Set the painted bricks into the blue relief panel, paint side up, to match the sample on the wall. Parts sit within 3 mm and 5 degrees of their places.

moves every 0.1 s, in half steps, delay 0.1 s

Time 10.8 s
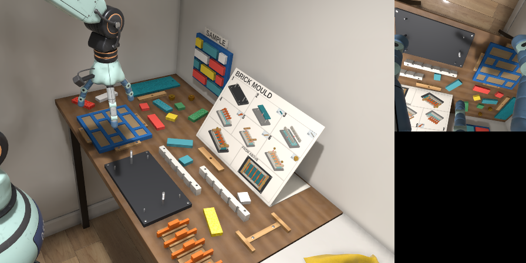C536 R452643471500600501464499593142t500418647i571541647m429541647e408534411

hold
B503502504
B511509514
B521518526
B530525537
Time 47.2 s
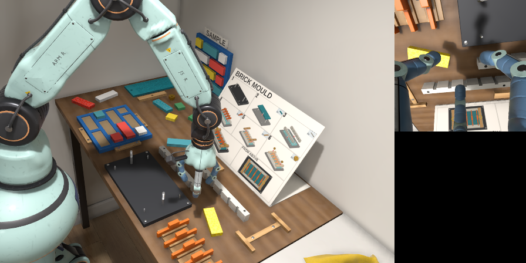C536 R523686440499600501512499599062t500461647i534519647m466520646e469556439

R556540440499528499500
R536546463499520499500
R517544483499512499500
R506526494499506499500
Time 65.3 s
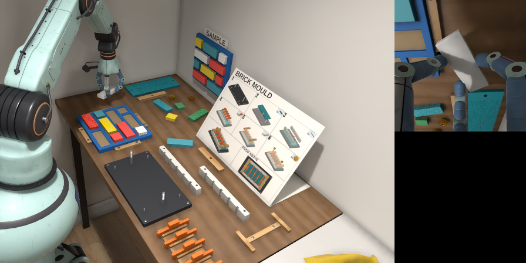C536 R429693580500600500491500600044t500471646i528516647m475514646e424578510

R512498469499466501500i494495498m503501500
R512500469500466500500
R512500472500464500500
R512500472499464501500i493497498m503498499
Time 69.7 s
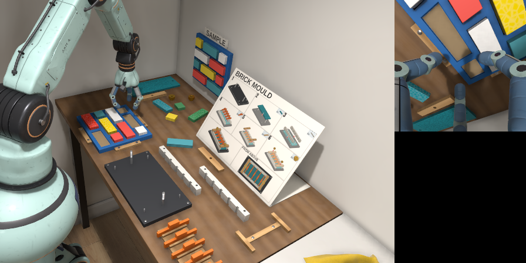C536 R456691559500600501416499554058t500463646i533519647m468518646e438568499

R604498516499526499500
R601500516499526499500
R604504516500526500500
R596510516500522500500
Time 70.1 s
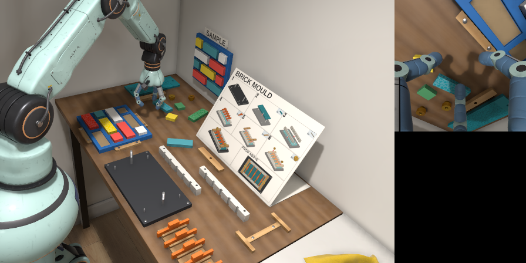C536 R478691562499600500428500570058t500463646i532519647m468518646e449577500

R589514515501520499500
R565522510500516497500
R539524507500510497500
R520516503
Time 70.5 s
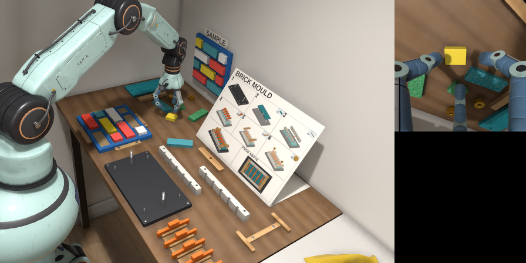C536 R493696565500600500437500578058t500463646i532519647m468518646e456587502

hold
hold
hold
R499524501
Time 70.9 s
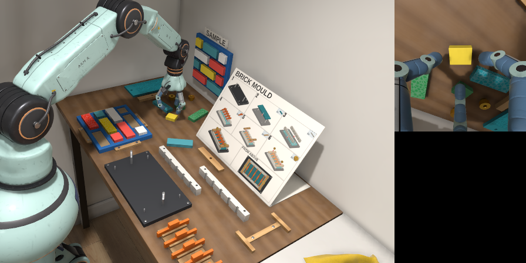C536 R494696565500600500437500578058t500463646i532519647m468518646e456588502

R499548501500498500500
R499550501
R500538500
R500522500
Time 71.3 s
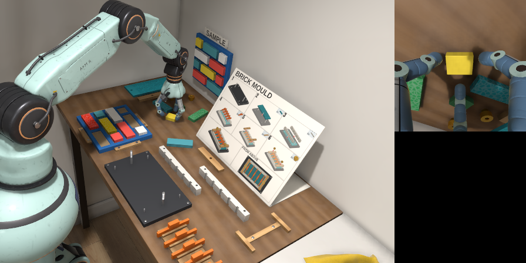C536 R494706565500600500437500577058t500463646i532519647m468518646e457594504

hold
hold
Rt500505500i495497500m505497500
Rt500512500i489494500m510494500
Rm510494500
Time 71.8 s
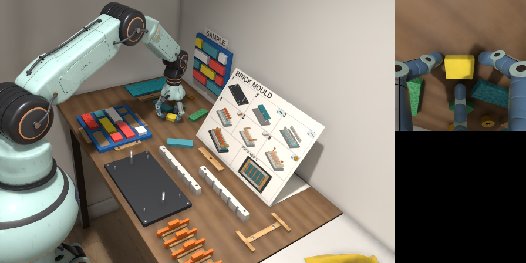C536 R494707565500600500437500577053t500466646i530517647m470517646e457594504

Rt500512500i489494500m510494500
Rt500501499i498498499m507496500
Rt500504498i494494497m502499499
R500498500t500505497m501500498
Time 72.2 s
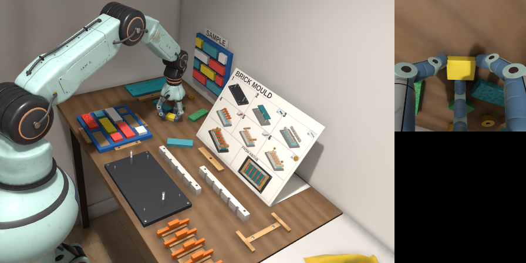C536 R494706565500600500437500577040t500471648i526517648m479512647e457594504

R500480500t500505498m499501498
R497460500i495494498
R479448501500506500500
R456444503499514501500m501500500
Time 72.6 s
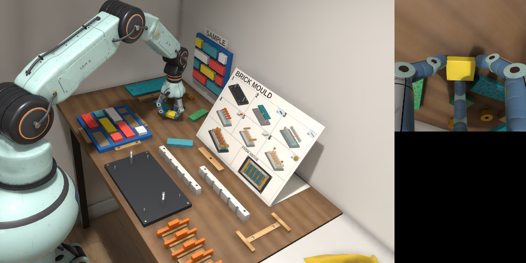C536 R493701565500600500437500578040t500471647i525517647m478512645e456588503

R431456503499524501500
R412474504500532500500i495493498m502499500
R402486505500536500500
R401494503500536500500
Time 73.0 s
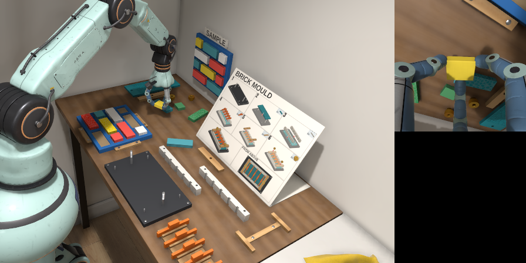C536 R477693566500600500454500589040t500471647i525517647m479512645e446578502

R399500505500536500500
R402504505499534501500
R409512504499532501500
R418520504500530500500
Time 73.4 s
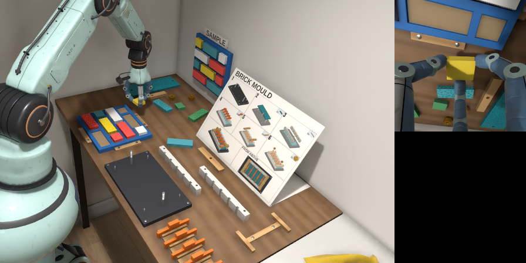C536 R455693567501600500479500598040t500471647i526516647m479512645e436574504

R442528503501522501500
R466530502501512501500
R484520501
hold
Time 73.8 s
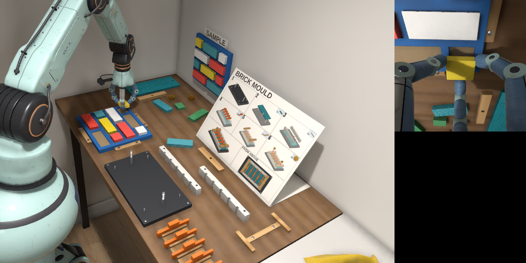C536 R444699567500600500493500600040t500471647i526516647m479512645e432575506

R499500499499500501500
hold
hold
R503508500500496500500
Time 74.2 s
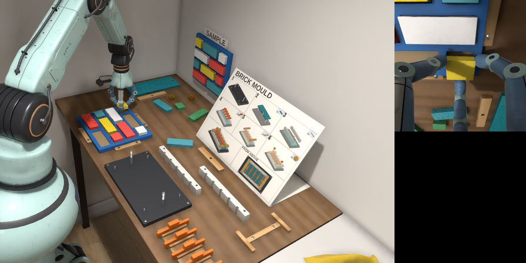C536 R443699567500600500493500600040t500471647i526516647m479512645e432576506

R503516500500494500500
R500516500i495492498
R500510500
R500508500
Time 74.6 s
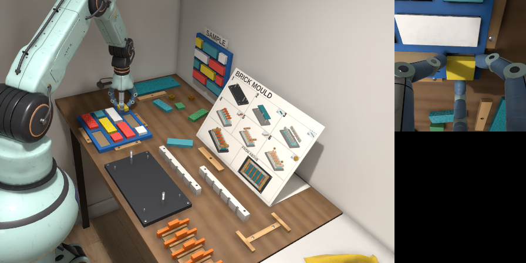C536 R444702567500600500490500600040t500471647i526516647m479512645e433578507

R500506500t500504499i496495498m501500500
R500504500t500501500i498498500m499500500
Rt500499500i501501500m499501500
Rt500497500i503502500m497502500
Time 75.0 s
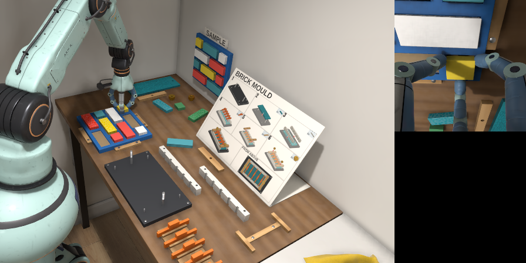C536 R444702567500600500490500600041t500470647i526516647m479512645e433578508

Rt500496499i505503500m495503500
Rt500494499i506504500m492504501
Ri506503500m493504501
Rt500499500i506503500m495503501
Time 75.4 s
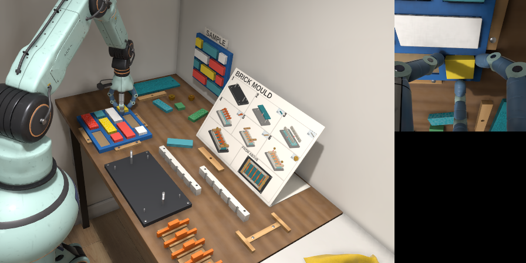C536 R444703567500600500490500600051t500464646i529517646m473515646e433578508

hold
hold
R500482500i503501501m499501500
R504462502t500497500i506502501m496502500
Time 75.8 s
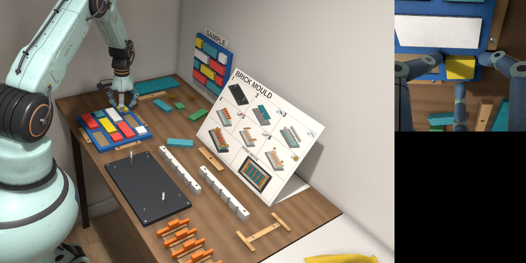C536 R444702567500600500490500600056t500464646i532519646m470517646e433577507

R524452510500498500500i502501500
R549454522500494500500i499500500
R573468533500492500500i498499500
R585486537500490500500
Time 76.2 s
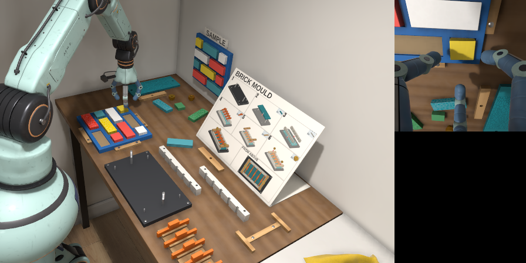C536 R451692570500600500487500599062t500461646i535520647m467519646e436576505

R594496540500490500500
R594502540500490500500
R587508539501490499500
R580514534501490499500
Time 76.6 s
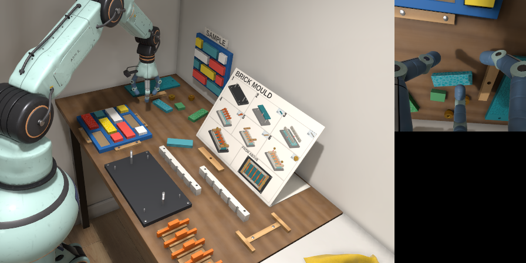C536 R471692579499600500480500598062t500461646i534519647m466519646e445589509

R557522525501494499500
R536526515501496499500
R517516509
hold
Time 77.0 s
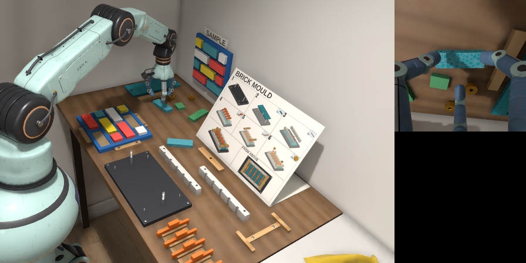C536 R482696584500600500475500597062t500461646i534519647m466519646e449600511

hold
hold
R494524497
R490546496
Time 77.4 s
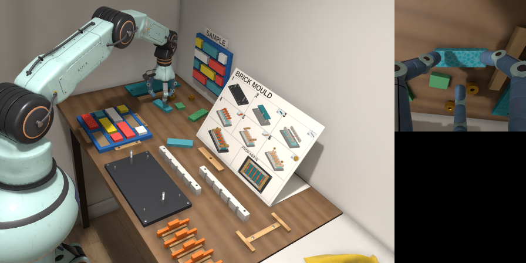C536 R482697584500600500475500597062t500461646i534519647m466519646e449601511

R492550497
R497538500
R500522500
hold
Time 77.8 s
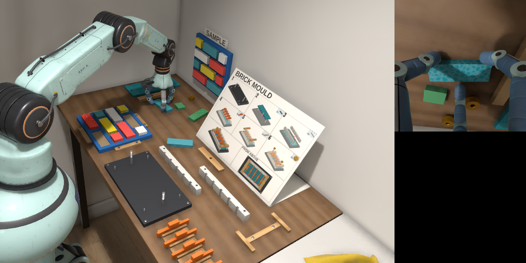C536 R481706584500600500475500597062t500461646i534519647m466519646e450605513

hold
Rt500506500i495497500m505497500
Rt500512500i489494500m510494500
Rt500512500m510494500
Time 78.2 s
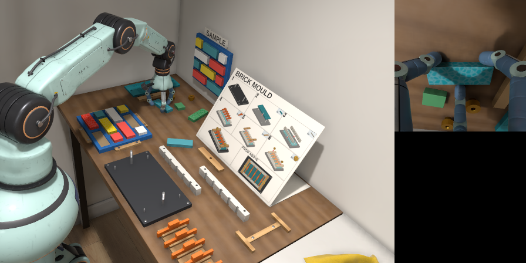C536 R481707584500600500475500597052t500467646i530517647m470517647e450605513

Rt500502499i496498499m504498499
Rt500501499i497499498m504498498
hold
R500496500t500505499i494498499m508496498
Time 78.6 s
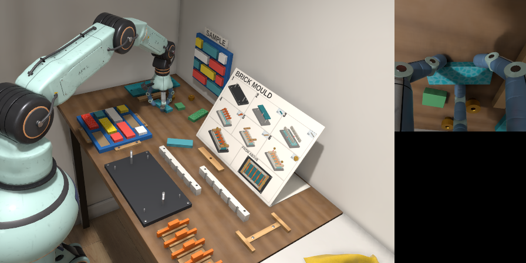C536 R481707584500600500475500597045t500470646i526514646m472516646e450605513

R500478500
R499456499m507495498
R495434491i495499499
R486426483i496500499
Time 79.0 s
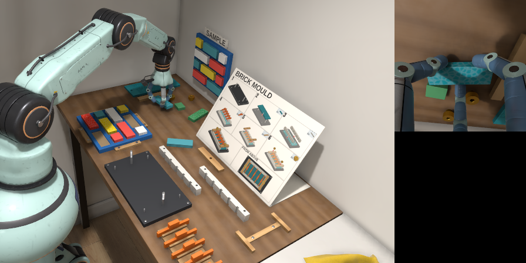C536 R480698583500600500475500597043t500472646i525513646m472516647e449598511

R466442455500504500500
R445466431499506501500
R435484418499506501500
R434494414497506500500
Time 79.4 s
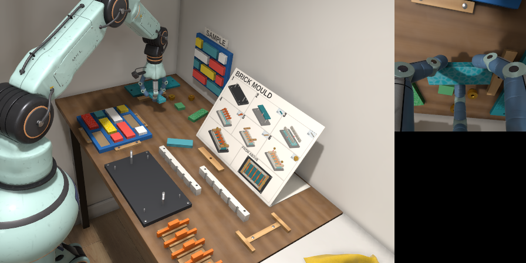C536 R470689570500600501479499598043t500472646i525513646m472516647e444577503

R435498415497506500500
R434498416499506501500i496501499m507495498
R435498415499508501500
R435500415499508501500
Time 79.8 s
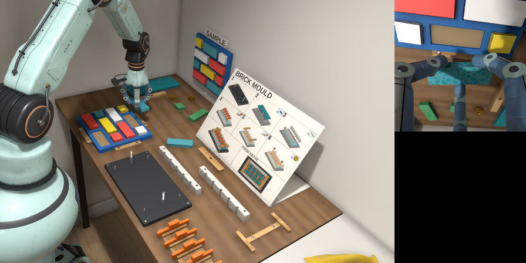C536 R456689551500600501484500599043t500472646i524514646m472515647e438563494

R433500415499506501500i496498498m507496498
R434500416499506501500
R437502417499506501500
R437508417499506501500
